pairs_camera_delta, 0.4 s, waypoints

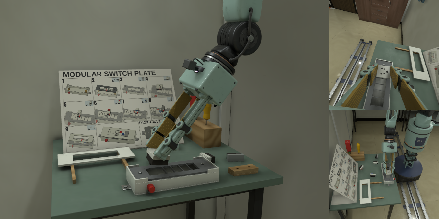R -12 90 751, -59 81 -1, -37 -26 89, 49. Camera 344, 1 -98 -20

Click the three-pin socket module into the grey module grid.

position x=+0 y=+6 z=-1 rotation rx=-0.1 ry=+2.5 rz=+0.3 grip=-10
